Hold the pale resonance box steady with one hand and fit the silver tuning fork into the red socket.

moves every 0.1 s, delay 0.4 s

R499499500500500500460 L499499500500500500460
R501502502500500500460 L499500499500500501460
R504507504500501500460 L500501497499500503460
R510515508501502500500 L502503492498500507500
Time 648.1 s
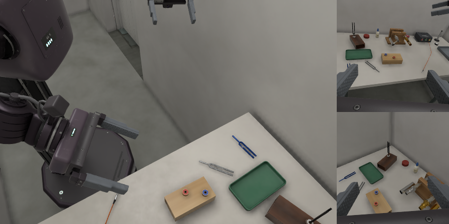C553 R483613308587547489492490401110e348573306 L505617426516535408403488479110e438603543

R517522511501503501460 L504505487497499511460
R523530514501503501460 L507507483496499514460
R527536517502504501500 L508507480496499516470
R528538518502505501500 L507507478496499517500
R528538519501505501500 L506508478495499518500
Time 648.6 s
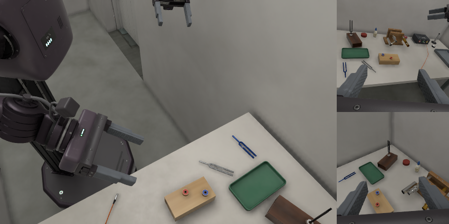C553 R488619311587548487490491401067e356575300 L506619423512534407405477479066e442606540

R527537519501505501500 L506508479495499518500
R526538520502505501500 L507507480495499517500
R525539521502505501500 L507507479495498517500
R523539522502505501500 L507507479496498517500
R521539523502505501500 L507507479496499518500
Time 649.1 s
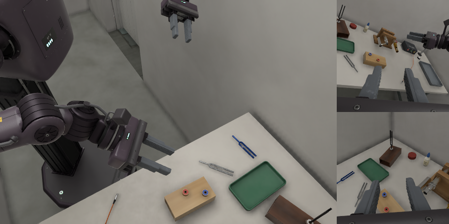C553 R505641321584550481481494402042e384599287 L512624410503528404419445481036e454614531

R520540524501504501500e532535516 L507507479495499518500
R520541524501504501500e531529517 L508507480495499517500
R519540524502505501500e532526519 L508506480495499517500
R519539524502505501500e533523521 L508507479495499518500
R520539524502505500500e533520523 L508507479495498518500
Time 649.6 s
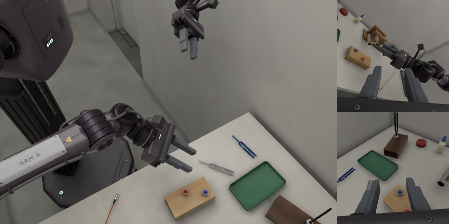C553 R518664333581554475472497404042e403623293 L516628398497519402443419486036e462622521

R518537522502504500500 L508506481496498516500
R516532519501504500500 L506505483497499514500
R512524514501503500500 L504503487497499511500
R507515510501502500500 L502502492498499507500
R503507505 L500501496499500503500
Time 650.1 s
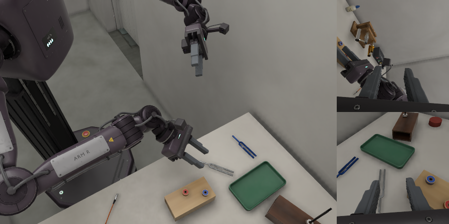C553 R529687346576557469463499407042e421636305 L522632386495509401474404493036e467630509

R500502502
hold
hold
hold
hold
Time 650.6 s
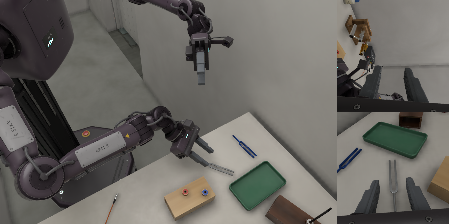C553 R533695351575557467460500408042e427639311 L524634382494505400486401496036e469632504

hold
R499498500 L498498501
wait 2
R499500500
R500502500
R502504499
R505508498
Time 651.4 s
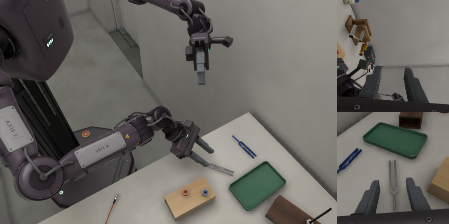C553 R533695351575557467460500408042e427639311 L523633382494505400485401496036e469632504

R508511497
R508512497
R506511497
R503509498
R502506499
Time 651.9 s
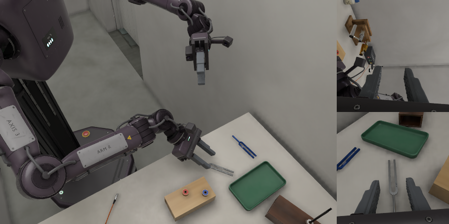C553 R535698350575557467460500408042e428639312 L523633382494505400485401496036e469632504

R501504500
R500502500
hold
R499500500
hold
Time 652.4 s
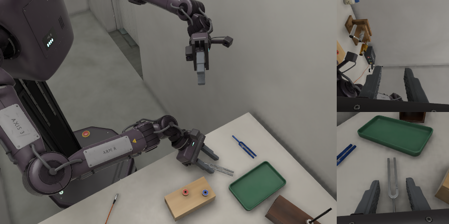C553 R538704349575557467460500408042e430641314 L523633382494505400485401496036e469632504

R499499500
R499499500500500500460
R499499500500500500460
R499499500500500500460
hold
R499499500500500500461
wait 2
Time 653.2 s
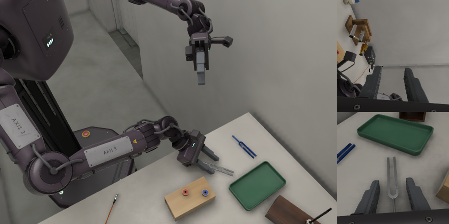C553 R539704349575557467460500408042e430641315 L523633382494505400485401496036e469632504

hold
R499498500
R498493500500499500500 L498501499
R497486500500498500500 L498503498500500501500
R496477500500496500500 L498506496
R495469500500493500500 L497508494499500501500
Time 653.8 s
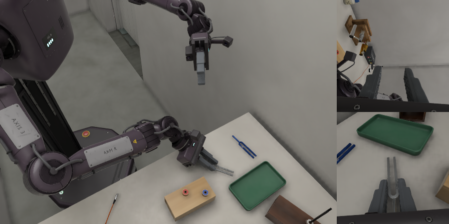C553 R539704349575558467460500408016e430641315 L523633382494505400485401496036e469632504

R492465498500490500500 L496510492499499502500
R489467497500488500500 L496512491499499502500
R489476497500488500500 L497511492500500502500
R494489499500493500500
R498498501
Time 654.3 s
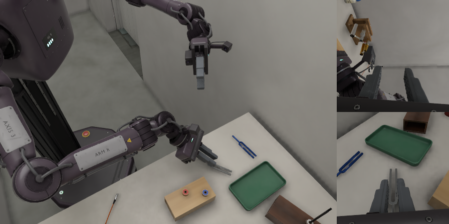C553 R536691348578558476471500404000e424636307 L523638379495504400488401497036e468635502

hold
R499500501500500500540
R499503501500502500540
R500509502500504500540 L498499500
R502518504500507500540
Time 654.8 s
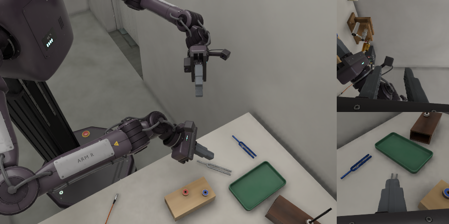C553 R533685347580558485481500402000e419633302 L522641377495503400490401497036e468636500

R504525504500510500540
R504527505499510499540
R503525505499509499540
R502519503500507500540
R501512501500504500532
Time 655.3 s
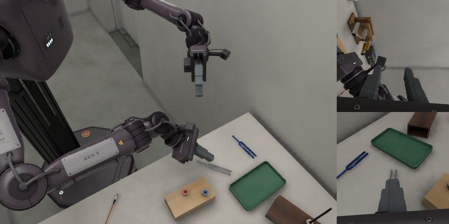C553 R535693348578558477471500404000e423637307 L522641377495504400490401497036e468636500

R501509500
R501506499
R501504500
R500502500
hold
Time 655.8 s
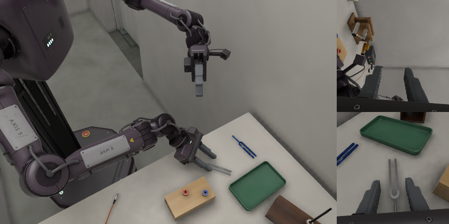C553 R537703350575557468461499408042e429641313 L522641377495503400490401497036e468636500

hold
R499500500500500500460
R499500500500500500460
R499500500500500500460
hold
R499500500500500500465
hold
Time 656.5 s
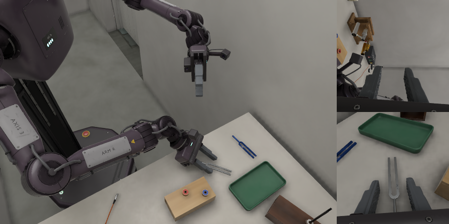C553 R537704349575557468461500408042e429641314 L522641377495503400490401497036e468636500

hold
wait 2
R498495499500499500500
R497488499500498500500 L499500500
R497476500500495499500 L498501499500500501500
R495467499500493499500 L497502498
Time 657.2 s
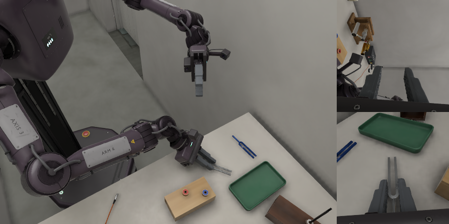C553 R537704349575557468461500408016e429641314 L522641377495503400490401497036e468636500

R492465499500491500500 L498502498499500501500
R490467498500488500500 L498502498499500502500
R488473497500486500500 L499503498
R486480496500485500500 L499503498500500501500
R485484496500484500500 L498506496499500502500
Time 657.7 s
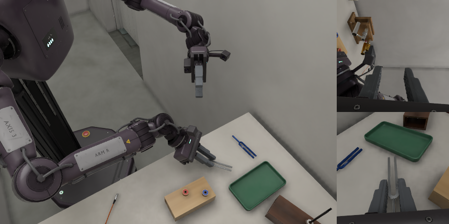C553 R535693349578557475470500405016e423636306 L522641376494503400491400497036e468637499

R483485496500483500500 L497510493
R482486496500483500500 L496517489500500501500
R482488495500483500500 L495523485500500502500
R482490495500483500500 L494528481499500502500
R481492495500483500500 L495531479499499501500
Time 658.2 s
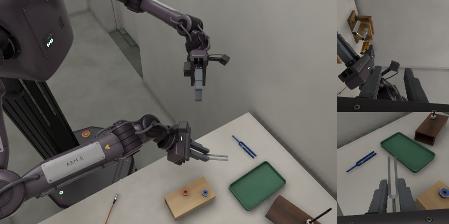C553 R528681347582557498498500400016e411626295 L522645374494502400495400499036e468638497

R480492495500483500500 L495532478500499502500
R480492495500483500500 L494531479
R481493496500484500500 L494528481499500501500
R484494497500487500500 L496524484499500501500
R489496498500491500500 L497517489
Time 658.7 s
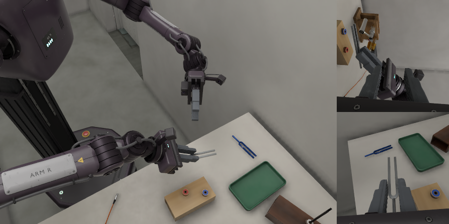C553 R518676343578558524530500405016e398614289 L520660364495501400498400500036e468644486

R493497499500495500500 L498510495
R496498500500498500500 L499504499
R498498501500499500500
hold
R500499501
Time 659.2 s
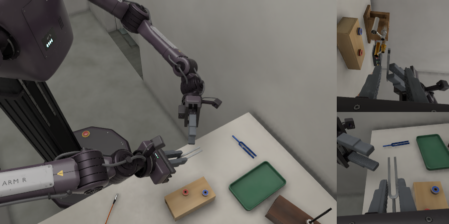C553 R510673341570558542552500415016e392608288 L518673354494500400500400500036e467646476

L499499501
L499499498500500501500
L499498494501500501500
L499498489
L498498485
L498499484
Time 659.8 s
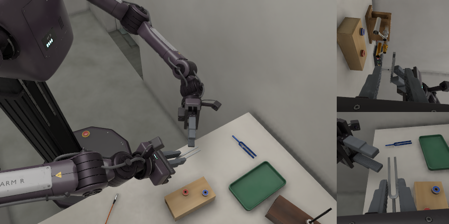C553 R509673341569558544553500415016e392608288 L518674354495500400500400500036e467646475

L498499486501500501500
L498499490
L499499495500500500500
L499499498
hold
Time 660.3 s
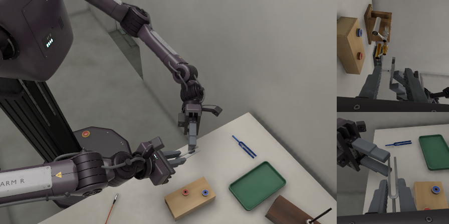C553 R509673341569558543553500415016e392608288 L518674346494501400501400499036e468645467

hold
hold
hold
hold
L498499503
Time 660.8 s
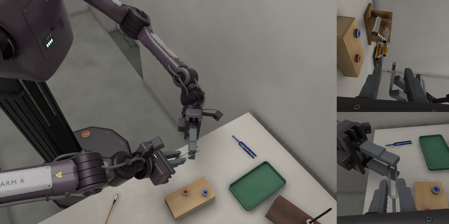C553 R509673341569558544553500415016e392608288 L517674343494501400501400499036e468644465

hold
hold
L499498501
hold
L499499501500500500464
L499499501
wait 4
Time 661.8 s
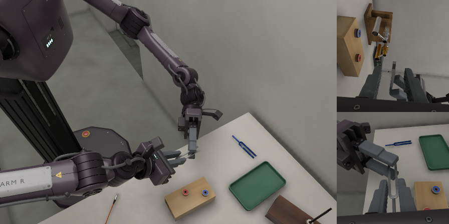C553 R509673341569558543553500415016e392608288 L517674344494501400502400498036e468644466

hold
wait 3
R499499501500500499540
R499499501500500499540
R499499501500500500540
R499499501499500500540
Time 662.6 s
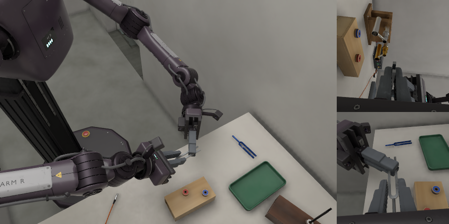C553 R509673341569558544553500415016e392608288 L517674344494501400501400499004e468644466

R499499501499500500540
R499499501500500500540
R499499501500500500540
R499499501500500500540
R499499501500500499540
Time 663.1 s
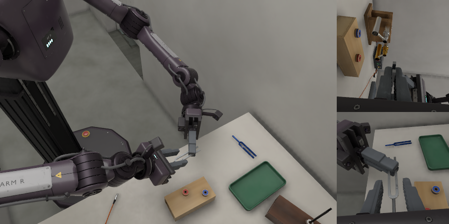C553 R509673341569558543553500415046e392608288 L517674344494501400502400498004e468644466

R499499501500500499527
hold
hold
L499498501500500499500
R498497501 L498498500501500497500
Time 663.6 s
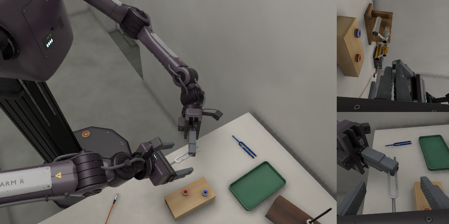C553 R509673341570557544553500415100e392608288 L517674344494501400501400498004e468644466

R497495500 L498497498503500495500
R496492499 L498496496505500492500
R496491498500501500500 L498496495507500489500
R495492496 L499495494509499487500
R496495493 L499495494509499486500
R497500490500501500500 L499494494509500485500
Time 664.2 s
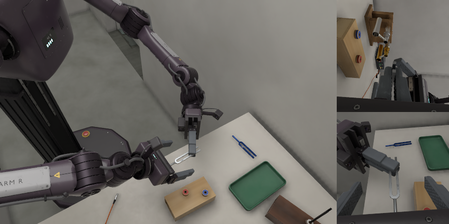C553 R508671340570557544553500415100e391607288 L517673343495505400496400495004e469643466

R498507486 L499495494509500485500
R498511484 L499495493509499486500
R498513483499501500500 L499495493509499486500
R498514483 L499494494510500486500
R499514483500501500500 L499494494510500486500
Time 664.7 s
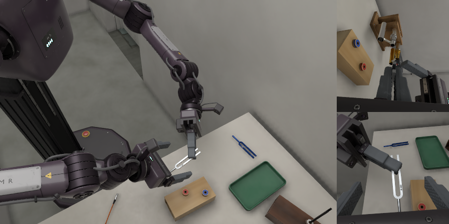C553 R507670336570557542552500414100e388605287 L517671338499523403470407478004e473637467

R499514482 L500494494509500485500
R499514483500501500500 L500494494509499485500
R498514484500502499500 L499493494509499486500
R498514485500502499500 L499494495508500487500
R498514487500502500500 L500495496507500488500
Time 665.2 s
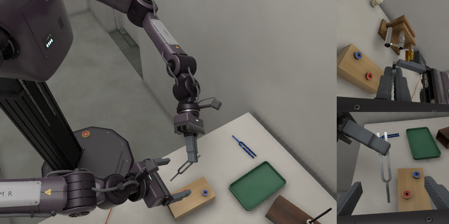C553 R507678326571557541550500414100e388606288 L517669334509540409446424462004e477629465

R499511491499502500500 L500495496506499491500
R498507495499502500500 L499496498504499494500
R498502498 L499498500502500497500
R499500500
hold
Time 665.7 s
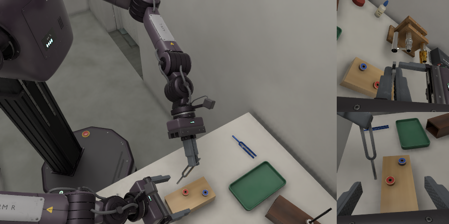C553 R506686317572557539548500412100e389608288 L518666330521550416430447451004e479622460

hold
hold
hold
L499499502500500499500
R499498502
hold
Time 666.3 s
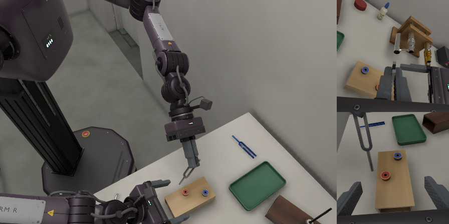C553 R506688316573557538546499411100e389608288 L518666330523552418429451450004e479621460

L499498501
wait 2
R500503502 L499498500501500498500
R502509503 L499497499503500495500
R504517504 L500496497506500491500
R506522504 L500495495508500488500
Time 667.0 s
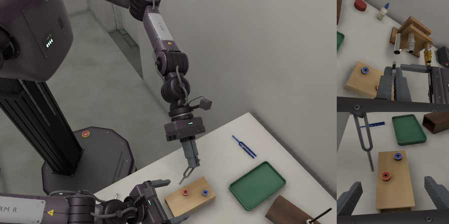C553 R506688316573557538546499411100e389608288 L518666330523552418428452449004e479621460

R506523504501500500500 L500493494509499485500
R505520504 L500493494510499485500
R503513504 L500492494509499485500
R502507503 L500493495508499486500
L500495497507500490500
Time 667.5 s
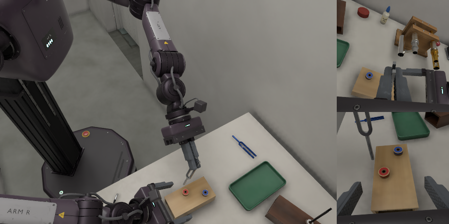C553 R509697317573557538547500411100e394615289 L518664327534556424421473445004e480616454

L500496498504500494500
L499497500502500497500
hold
hold
hold
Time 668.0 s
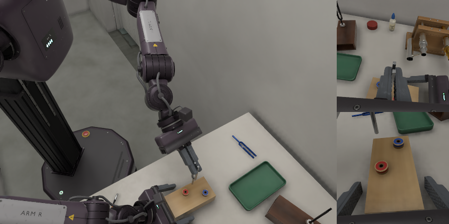C553 R510702318573557538547500411100e396618290 L519661324547557433419498442004e479610447

R499499501499500500460 L497502501
R499499501499500500460 L494506500
R499499501500500500460 L491510498499500499500
R499499501500500500465 L489513497
L490514497
L491512498
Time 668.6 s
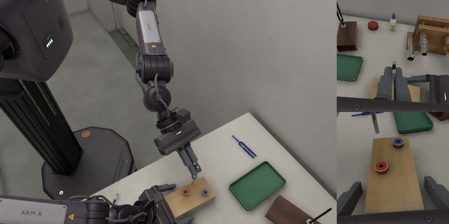C553 R510702318573557538547500411093e396618290 L518662323547558433419499442004e478610446

L494508500
L497504501
hold
hold
hold
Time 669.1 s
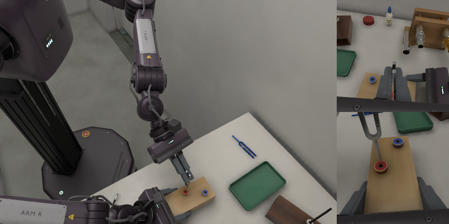C553 R510702318573557538546500411070e396618290 L514669322548557433419500442004e477613445

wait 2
L499500502
L500501503
L500501503
L499501502
L498502501
L499502501
L499502501
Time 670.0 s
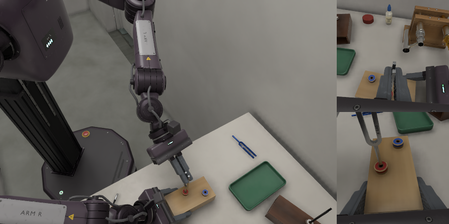C553 R510702318573557538546500411070e396618290 L514670322548557433419499442004e477614445

L499503501
L499504501
L499504502
L499505502
L500506501
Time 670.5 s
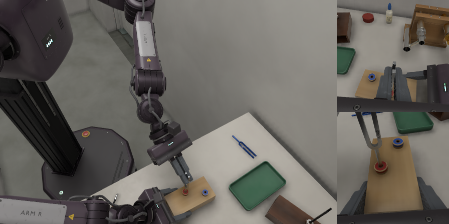C553 R510702318573557538546500411070e396618290 L514672322548557433419499442004e477615445

L500506501
L499507501
L499508501
L500506501
L499506502
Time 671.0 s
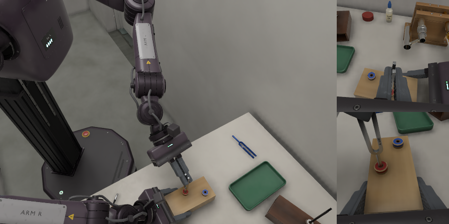C553 R510702318573557538546500411070e396618290 L513674322548556433419499442004e476616444

hold
hold
hold
L500504501
L500502501
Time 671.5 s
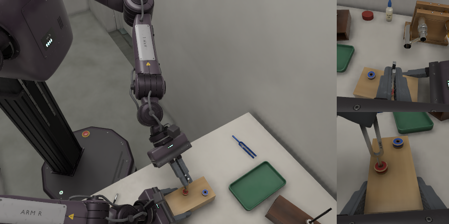C553 R510702318573557538546500411070e396618290 L513675322548556432419499442004e476617444

L499500501
L499497502
hold
hold
R499499500
hold
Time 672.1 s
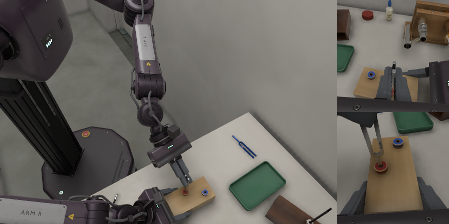C553 R510702318573557538547500412070e396618290 L514675322548557433419499442004e476616444

hold
hold
R499500500500501500528 L499498502500500500540
hold
hold
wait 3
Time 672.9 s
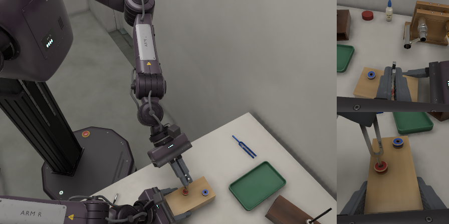C553 R510702318573557538546500411070e396618290 L514675322547556432419499442004e476616444

hold
hold
R498496501 L498498502
R496491500 L497497504
R493482498 L495493508
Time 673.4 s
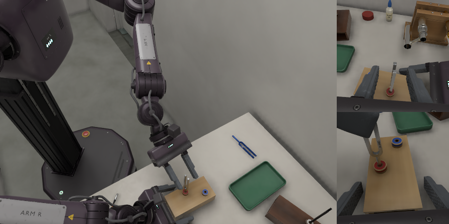C553 R510702318573557538546500411098e396618290 L514675322548557433419499442044e476616444

R489473496 L492489511
R484465494 L489484515
R481459493 L487479518
R482457492 L486474520
R484462493 L486471520
R488471495 L487471519
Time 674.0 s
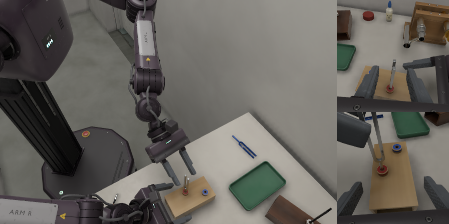C553 R507693316573557538546500411098e389609288 L511671325548557433419499442044e479614450

R492481497 L488475517
R495489499 L491480513
L494486508
L496492505
hold
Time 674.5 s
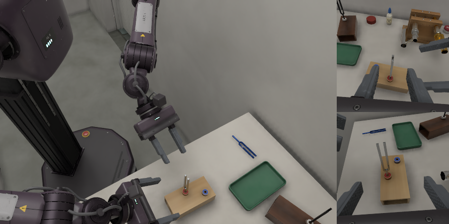C553 R498674312573557538546500411098e379596288 L504657336548556432419499442044e482609461

hold
hold
hold
hold
hold
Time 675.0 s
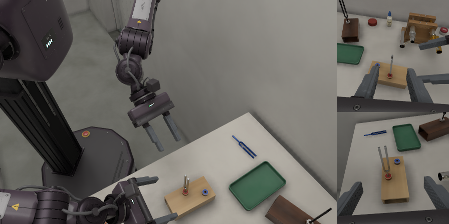C553 R498672311573557538546500411098e379595288 L502652339548556433419499442044e483608462

hold
hold
hold
hold
hold
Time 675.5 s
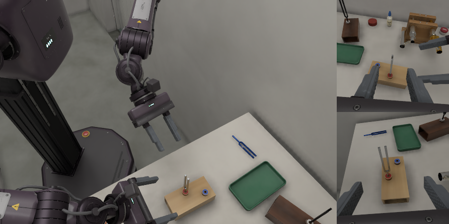C553 R498672311573557538546500411098e379595288 L502652339548557433419499442044e483608462

hold
hold
hold
hold
hold
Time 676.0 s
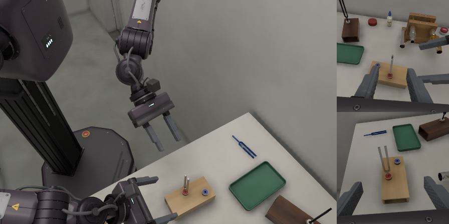C553 R498672311573557538546500411098e379595288 L502652339548557433419499442044e483608462

done
